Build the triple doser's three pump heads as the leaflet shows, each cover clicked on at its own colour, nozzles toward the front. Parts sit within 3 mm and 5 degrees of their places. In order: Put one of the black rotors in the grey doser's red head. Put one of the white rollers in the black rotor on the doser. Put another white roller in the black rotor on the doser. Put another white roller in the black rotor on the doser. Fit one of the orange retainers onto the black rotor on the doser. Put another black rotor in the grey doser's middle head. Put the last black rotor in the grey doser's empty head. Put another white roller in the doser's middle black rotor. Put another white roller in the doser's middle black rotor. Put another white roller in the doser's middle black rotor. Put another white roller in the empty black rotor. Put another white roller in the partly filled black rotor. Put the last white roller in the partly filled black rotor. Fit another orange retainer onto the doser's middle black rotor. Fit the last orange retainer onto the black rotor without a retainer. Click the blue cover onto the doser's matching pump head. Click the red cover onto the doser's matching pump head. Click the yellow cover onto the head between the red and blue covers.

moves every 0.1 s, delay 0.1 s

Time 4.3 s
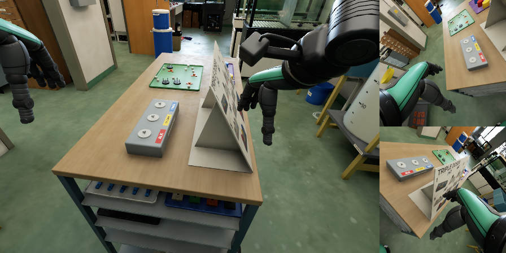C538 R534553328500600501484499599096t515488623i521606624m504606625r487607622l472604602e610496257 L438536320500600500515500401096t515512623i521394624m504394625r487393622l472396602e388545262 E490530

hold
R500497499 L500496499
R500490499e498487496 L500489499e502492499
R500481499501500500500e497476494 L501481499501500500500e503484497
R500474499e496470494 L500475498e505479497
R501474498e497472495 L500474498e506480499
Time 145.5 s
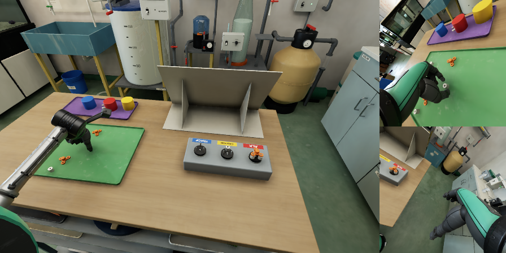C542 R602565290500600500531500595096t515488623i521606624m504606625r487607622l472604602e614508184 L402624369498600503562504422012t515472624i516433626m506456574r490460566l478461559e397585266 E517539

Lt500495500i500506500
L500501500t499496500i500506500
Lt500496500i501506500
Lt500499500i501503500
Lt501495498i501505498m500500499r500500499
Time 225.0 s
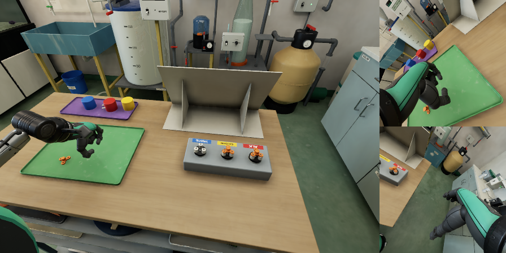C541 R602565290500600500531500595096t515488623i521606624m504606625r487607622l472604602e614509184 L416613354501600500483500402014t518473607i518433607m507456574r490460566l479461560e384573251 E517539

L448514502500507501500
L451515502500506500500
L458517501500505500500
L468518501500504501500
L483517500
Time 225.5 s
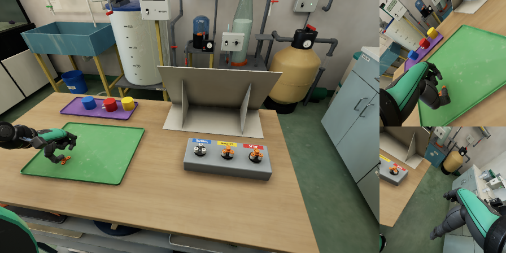C542 R602565290500600500531500595096t515488623i521606624m504606625r487607622l472604602e614509184 L389621356501600500471501404014t518473607i518433607m507456574r490460566l479461560e383572249 E517539

L495514500
L500508500
hold
hold
L500501500t500497500i500502500
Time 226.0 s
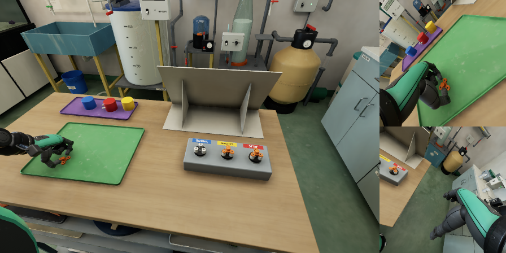C542 R602565290500600500531500595096t515488623i521606624m504606625r487607622l472604602e614509184 L384627356500600500470500405014t518473607i518433607m507456574r490460566l479461560e384573250 E517539

L500503500500499500500t500495500i500504501
Li500504501
Li501505500
Lt500498500i501506500
hold
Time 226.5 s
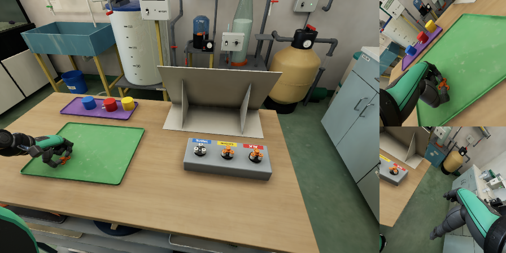C542 R602565290500600500531500595096t515488623i521606624m504606625r487607622l472604602e614509184 L385628356500600500470500404006t518468607i518438608m507456574r490460566l479461560e384573250 E517539

Lt499498500i500505500
Lt500497500i501505500
Li501505500
Lt500500499i500502499
Lt500498498i500503497m500500499r500500499l500500499
L500499500t501495496i501505495m500500497r500500497l500500497
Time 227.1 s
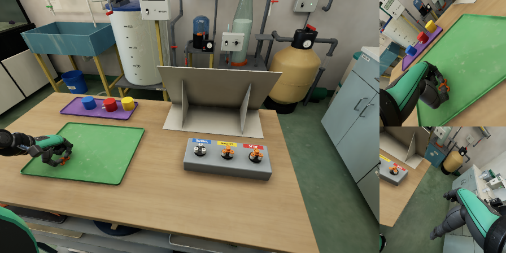C541 R602565290500600500531500595096t515488623i521606624m504606625r487607622l472604602e614509184 L385627356500600500470500404002t518467607i519444609m507456574r490460566l479461560e384573250 E517539

L500494500t501494497l501500497
L503488500500499500500t500493497i501508496m500500497r500500497
L513483500500498500500t500494497m500500497r500500497l501499497
L526479500500497500500m500500497
L539479499500495500500m500500497r500500497
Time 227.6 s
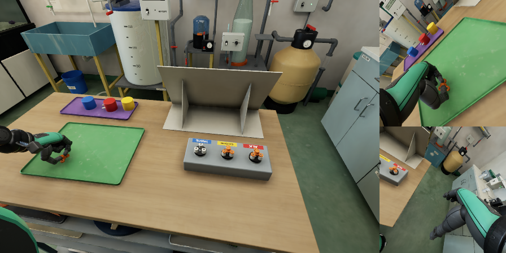C542 R602565290500600500531500595096t515488623i521606624m504606625r487607622l472604602e614509184 L387623356500600500472500404002t518466607i518443608m507456570r491460562l479461556e384572250 E517539

L547481499500493500500m500500497r500500497l500500498
L552483499500492500500
L554484499500492500500m500500497r499499498l500500498
L554486499500492499500
L554487500500492499500
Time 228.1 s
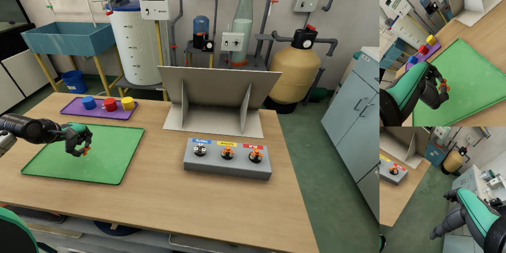C541 R602565290500600500531500595096t515488623i521606624m504606625r487607622l472604602e614509184 L412613355499600500484500401002t518466607i518443609m507456566r491460558l479460553e384573250 E517539

L554487500500492499500m500499498r500499499l500499499
L554488499500492499500
L555489499500493500500
L555491499500493500500r500499499l500499499
L555492499500492499500
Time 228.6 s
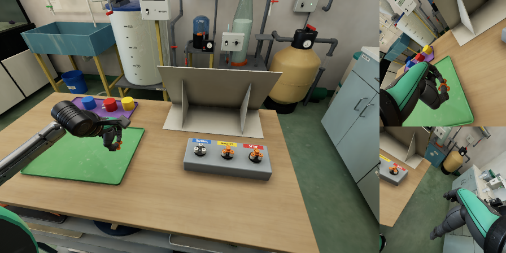C541 R602565290500600500531500595096t515488623i521606624m504606625r487607622l472604602e614509184 L442607354500600500499500400002t518466607i518443609m507455563r490459557l479459551e388575265 E517539

L555492498500492499500
L556492499500492499500
L556493499500492499500
L556495498500493500500
L556496498500493500500
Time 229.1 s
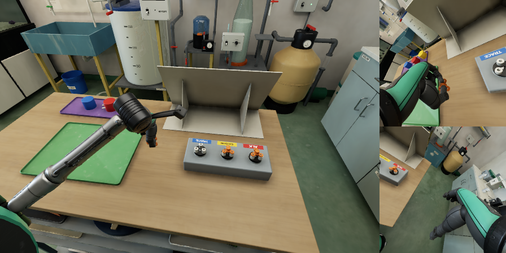C542 R602565290500600500531500595096t515488623i521606624m504606625r487607622l472604602e614509184 L472602353501600500514499401002t518466607i518443609m507455563r490458556l478458551e409585283 E517539

L555498499501493500500
L553500499501493500500
L547504498500494500500
L537507498500496500500e533499508
L522509499500498499500e517499504
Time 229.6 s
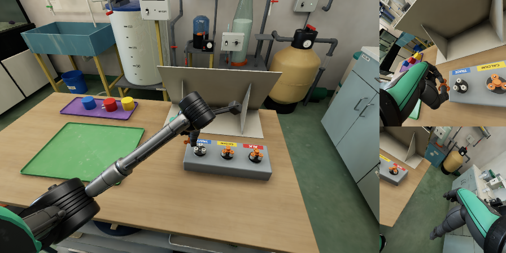C542 R602565290500600500531500595096t515488623i521606624m504606625r487607622l472604602e613509184 L501602351500600500527500404002t518466607i518443609m507455563r490458556l478458551e437589293 E517539

L509509500500499499500
L502507500
hold
hold
hold
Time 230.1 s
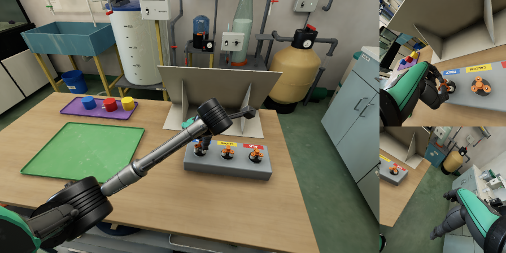C542 R602565290500600500531500595096t515488623i521606624m504606625r487607622l472604602e614508184 L507606351500600500529500404002t518466607i518443609m507455563r490458556l478458551e442589293 E517539

L500500501500501500500
L501502502500502500500
L500504502
L500505501
L500505500
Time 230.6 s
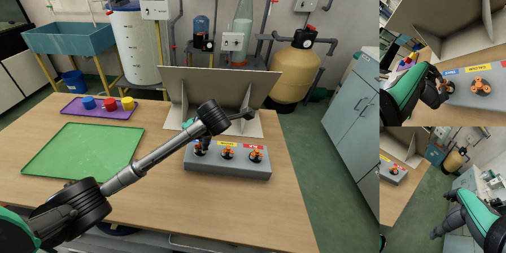C542 R602565290500600500531500595096t515488623i521606624m504606625r487607622l472604602e614508184 L507607352500600500528500404002t518466607i518443609m507455563r490458556l478458551e442589293 E517539

L500505500
hold
hold
hold
Lt500497499i501504498
L500499500t500501500i500501500
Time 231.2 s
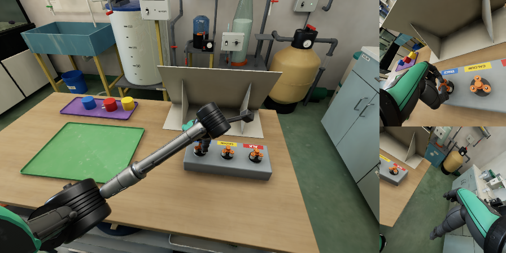C542 R602565290500600500531500595096t515488623i521606624m504606625r487607622l472604602e614508184 L507609352500600500528500404002t518466607i518443609m507455563r490458556l478458551e441590293 E517539

Li500499500
L500498500t500502500i500498500
Lt500503500i499497500
L500496499t500506500i499492499m500501504r500501502l500501501
L500493499i499491499m500502507r500502506l500502505
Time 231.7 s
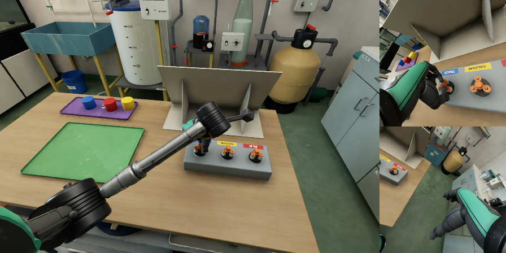C542 R602565290500600500531500595096t515488623i521606624m504606625r487607622l472604602e614508184 L507608352500600500528500404006t518469607i518441609m507455563r490458556l478458551e441590293 E517539

L500488500t499503500m500501509l500502504
L500482500i500497500l500500505
L500477500m499499504r500500502l501501504
L500475500m499500503r500500502l501501504
L500475500r500500502
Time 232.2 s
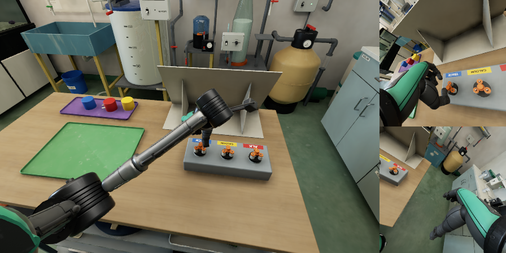C542 R602565290500600500531500595096t515488623i521606624m504606625r487607622l472604602e614508184 L507599352500600500527500404014t517473607i518433608m506456573r490460563l478461557e443588295 E517539

L500480500m500500501r500500502e500487513
L500486501r500500502e494485515
L499493501e495490509
L500498500
hold
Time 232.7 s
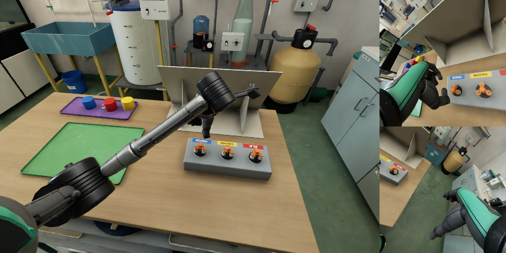C542 R602565290500600500531500595096t515488623i521606624m504606625r487607622l472604602e614509184 L507592352500600500527500404013t517473607i518433608m506457574r490460565l479461559e443582301 E517539

hold
B499501497
B495505489
B490512477
B485518466
B480523455
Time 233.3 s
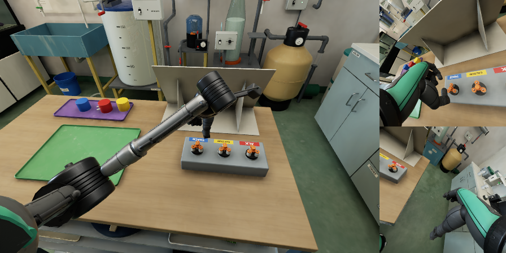C542 R602566290499600499531501595096t515488623i521606624m504606625r487607622l472604602e614508185 L507592352500600499527500404013t517473607i518433608m506457574r490460565l479461559e442582300 E517539

B476528446
B473533438
B471536431
B469539426
B468541424
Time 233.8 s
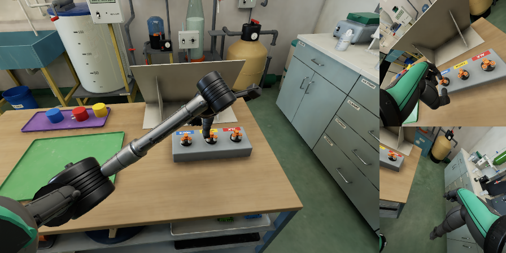C541 R602565290500600500531500595096t515488623i521606624m504606625r487607622l472604602e617509188 L507592352500600500527500404013t517473607i518433608m506457574r490460565l479461559e443582300 E517539

B468541423
B468540424
B469538427
B471535432
B474532439
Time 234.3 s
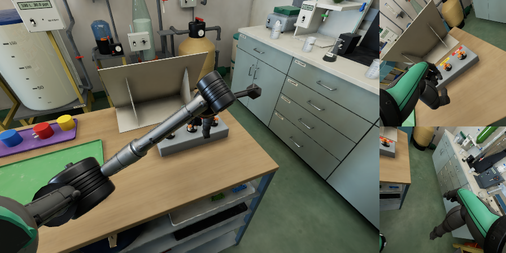C541 R602565290500600500531500595096t515488623i521606624m504606625r487607622l472604602e617509188 L508591352500600500527500404014t517473607i518433608m506457574r490460565l479461559e443582301 E517539

B477528448
B482522458
B486516468
B491510480
B496504490
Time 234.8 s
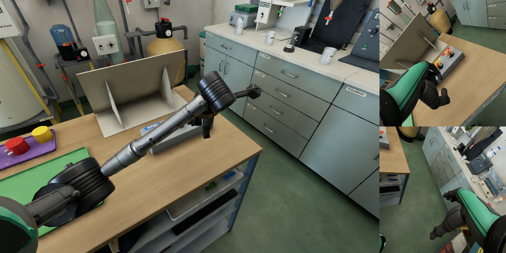C541 R602565290500600500531500595096t515488623i521606624m504606625r487607622l472604602e615508185 L508591352500600500527500404014t517473607i518433608m506457574r490460565l479461559e444582301 E517539

B498502488
B495505473
B492508457
B491510447
B490511444
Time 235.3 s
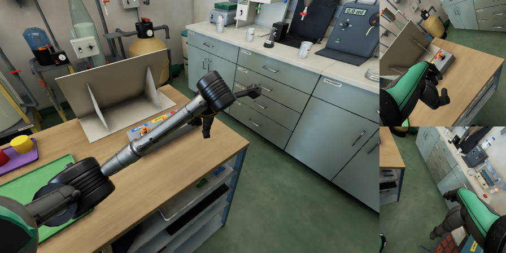C542 R602566290500600500531501595096t515488623i521606624m504606625r487607622l472604602e615508186 L507592352500600499527499404014t517473607i518433608m506457574r490460565l479461559e441582299 E517539

B491510448
B493507460
B496504477
hold
hold
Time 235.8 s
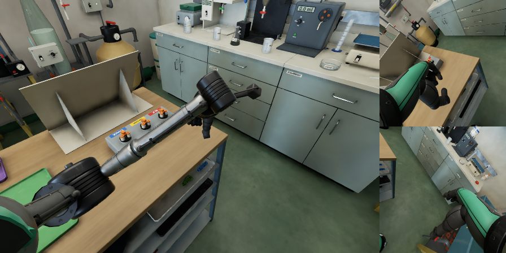C541 R602565290500600500531500595096t515488623i521606624m504606625r487607622l472604602e614508184 L507592352500600500527500404014t517473607i518433608m506457574r490460565l479461559e443582301 E517539

hold
hold
hold
Lt500500502i499499503
Lt501507510i498490512
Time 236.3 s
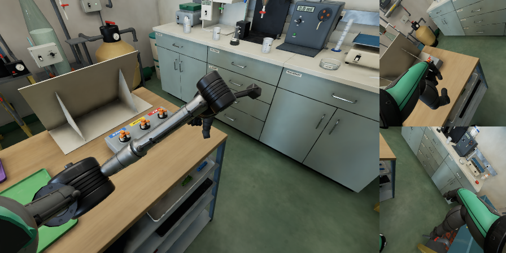C541 R602565290500600500531500595096t515488623i521606624m504606625r487607622l472604602e614508184 L507592352500600500527500404014t517473607i518433608m506457574r490460565l479461559e443582301 E517539

Lt501520517i497476517
Lt501531515i499467512
Lt498531507i500473504
Lt498520500
Lt497509498
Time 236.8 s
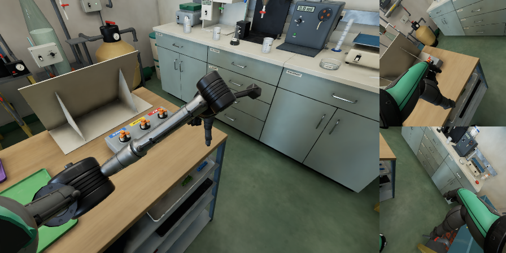C542 R602565290500600500531500595096t515488623i521606624m504606625r487607622l472604602e614509184 L507592352500600500527500404065t517507625i515396624m506456574r490460565l479461559e443582301 E517539

Lt499503499
Li500498499
hold
L498500500t500491501i500504501
L494501500500501500500i500505500
L486501499t500492501i500503500
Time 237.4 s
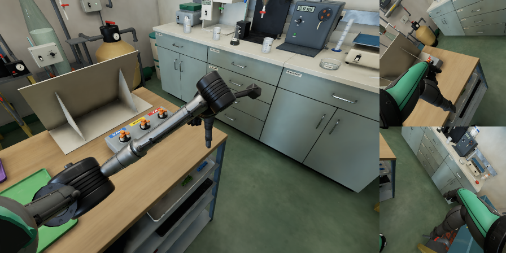C542 R602565290500600500531500595096t515488623i521606624m504606625r487607622l472604602e613509184 L507592352500600500527500404067t515510624i515399625m506456574r490460565l479461559e442582301 E517539

L474501498500501500500t500494500
L463501497
L453500495
L447499494500499500500
L445499494t500496501i500495499
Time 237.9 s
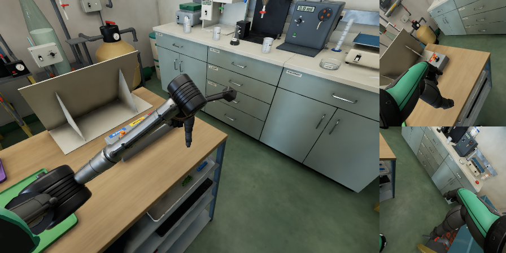C542 R602565290500600500531500595096t515488623i521606624m504606625r487607622l472604602e613509184 L491592351500600500526500403053t515499624i515407627m506456574r490460566l479461559e428584296 E517539

L445499493500498501500t500499500i500492498e452492478
L445499493500497501500i500497498
L445499493499497500500i500500499
L445499492499496500500i500501499
L445498491500496501500
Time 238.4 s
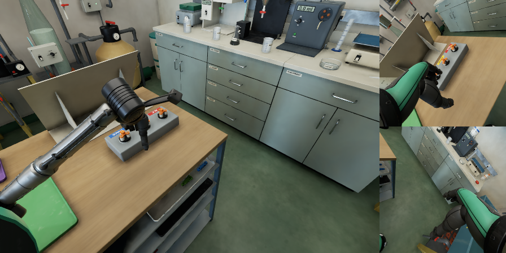C542 R602565290500600500531500595096t515488623i521606624m504606625r487607622l472604602e614508184 L461592348501600500530500405052t515498624i515405627m506456574r490460566l479461559e402580282 E517539

L446497491500496501500
L446498491500495501500i500493498
L446499491500494501500t500495500i500497499m500500499
L445498490500493501500t500490500i500502500m500500497r500500498l500499498
L445498489500492501500t500501500i500493498m500500501r500500501l500500501
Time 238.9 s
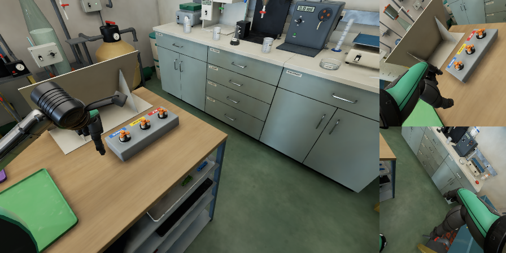C542 R602565290500600500531500595096t515488623i521606624m504606625r487607622l472604602e614508184 L431591343501600501538500407051t515497624i515406627m506456574r490460566l479461559e387575261 E517539

L444499488500492501500i500494498m500500501l500500501
L444499488499492501500i499493498m500500502
L445499488499491501500
L446499488500490501500
L446499487500490501500i500496498e504502482
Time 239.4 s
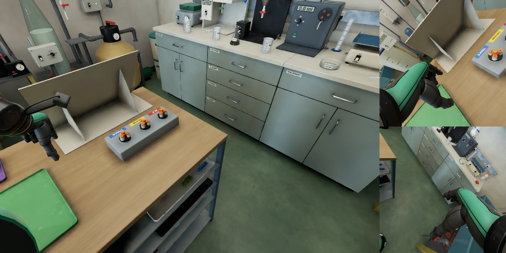C542 R602565290500600500531500595096t515488623i521606624m504606625r487607622l472604602e614508184 L401590338500600501551500414051t516498624i515407627m506457574r490460566l479461560e389580243 E517539

L446499486500490501500t499500500i500493498
L446499486500489501500t499495500i500496499m500500499r500500499l500500499
L446499486500489500500t500490500i500502500m500500497r500500497l501500497
L447498485500489500500t500488501i500506501
L447498485500488501500t500505500i500492498m500500501r500500501l500500501e497496497
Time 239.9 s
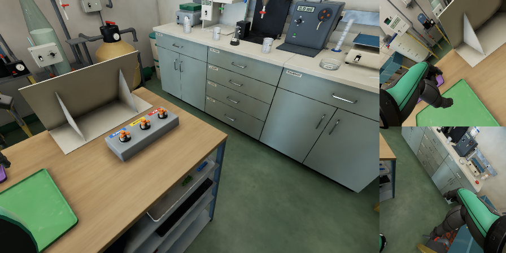C541 R602565290500600500531500595096t515488623i521606624m504606625r487607622l472604602e614509184 L371589331500600501566501425047t515494624i515407627m506456573r490460565l479461559e391581236 E517539

L447498485500487501500i500491498l500500502e495494499
L447498484500487501500i500491497
L447498483500486501500
L448498483500485501500
L448497483500485501500i500497498
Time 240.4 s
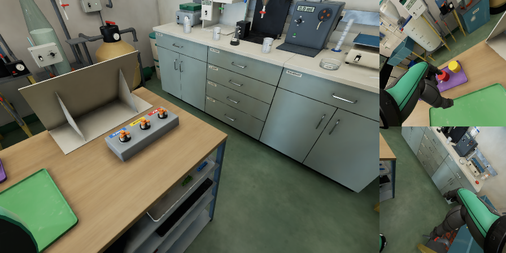C541 R602565290500600500531500595096t515488623i521606624m504606625r487607622l472604602e614509184 L342588322500600501582501443052t515498624i515406627m506457574r490460566l479461559e389579237 E517539

L448497483500485501500t500499500i500494498
L448497483499484501500t500494500i500497499m500500499r500500499e489486509
L448497482500484501500t501490500i500502500m500500497r500500497l500500498e487483510
L448497482500483502500t501488501i500505501l501500497
L449497481500483502500i500505500m500500497r500500497
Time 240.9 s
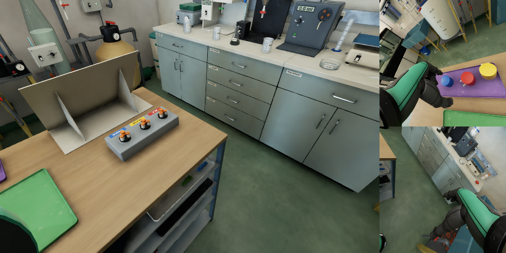C542 R602565290500600500531500595096t515488623i521606624m504606625r487607622l472604602e614508184 L313587313500600501595501469047t515494624i515408627m506456573r490460565l479461559e383572242 E517539

L452496482500484501500t500509500i500490498m500500503r500500502l500500502
L459496485500486501500i499490497
L468496488499488502500t499511499
L479497492499492502500i500497498
L488497496500496501500i500502500
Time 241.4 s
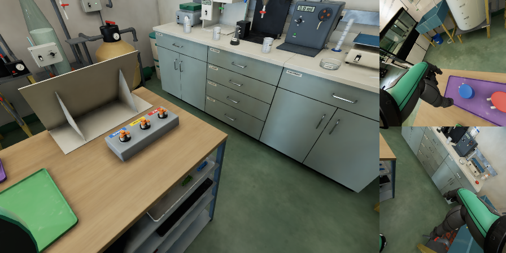C542 R602565290500600500531500595096t515488623i521606624m504606625r487607622l472604602e614508184 L289585304499600500600501496052t515498625i515404626m506457574r490460566l479461560e378561251 E517539

L495498498t500499500i500501500
Lt500494500i500505501m500500499l500500499
Lt500490500i500509501m500500497r500500497l500500497
Lt500501500i500499500m501500500r499500500l501500500
Lt500505500i500499499m500500501r500500501l500500501
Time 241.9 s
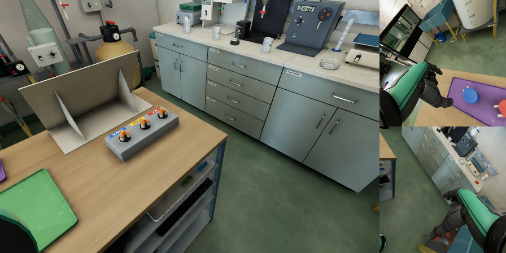C542 R602565290500600500531500595096t515488623i521606624m504606625r487607622l472604602e614508184 L286585303499600500600501499046t515494624i515408626m506456573r490460565l479461559e377559253 E517539

Lr500500502
L499500501
hold
L500499501
hold
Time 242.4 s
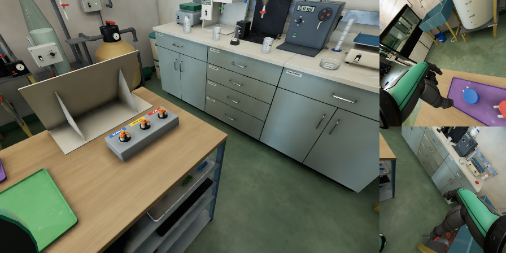C542 R602565290500600500531500595096t515488623i521606624m504606625r487607622l472604602e614508184 L286585303499600500600501499052t515499625i515407625m506456574r490460566l478461560e377559253 E517539

hold
L502504502500501500500
L504509504500502500500
L508518507500505500500
L512527510500510500500
L514536512500515500500e508518487
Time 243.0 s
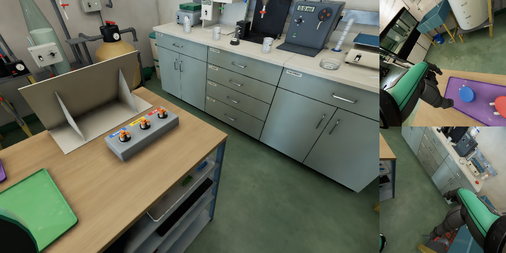C542 R602565290500600500531500595096t515488623i521606624m504606625r487607622l472604602e614508184 L288591306498600500600502494052t515499625i515407625m506456574r490460566l478461560e378561252 E517539

L514542512500517500500
L510542508500512500500
L505538504501506499500
L502528501
L501518500500500500500
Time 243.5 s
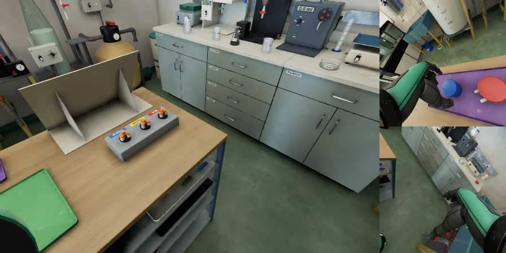C541 R602565290500600500531500595096t515488623i521606624m504606625r487607622l472604602e614509184 L294612310499600500596501473052t515499625i515407625m506456574r490460566l478461560e382570248 E517539

L500507500
hold
hold
L500503500t500498500i500503500
L500506500t500492500i500509500
L500508499t500489500i500513500
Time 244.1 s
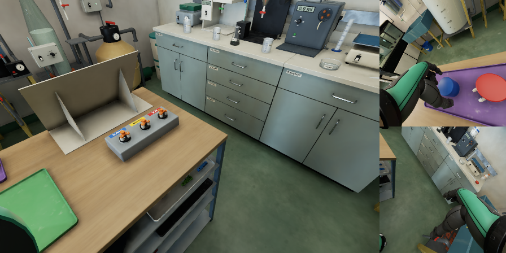C541 R602565290500600500531500595096t515488623i521606624m504606625r487607622l472604602e614509184 L294615310498600500596502474051t515498625i515408625m506456574r490460566l478461560e383572249 E517539

L500507499t500489500i500512500
Lt500491500i500505500
Lt500498500i500504500
Lt501488499i502514499m500500498r500499498l501500498
Lt502478496i503525495m500500497r500500497
Lt502473494i503528493m500500497l501499497
